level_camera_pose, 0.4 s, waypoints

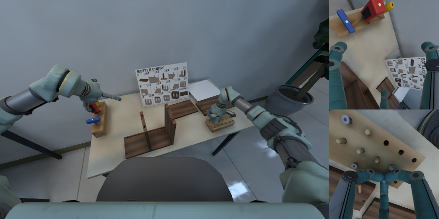R 348 643 464, 0 100 0, -94 0 -34, 2, tips 0 -10 132, 8 5 132, -8 5 132. L -321 379 416, -10 79 60, -38 -59 71, 142, tips 0 89 143, 77 -44 143, -77 -44 143. Base. Head 0 49. Camera 688, 0 76 66, 100 0 0
R587661366500600500406500466002t500500500i500500500m500500500 L420595354490579560462441571142t500500500i500500500m500500500 B500500500 E500500

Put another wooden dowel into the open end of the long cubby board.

R587634366500600500406500466018t500521482i475485470m525485471 Lm500499501
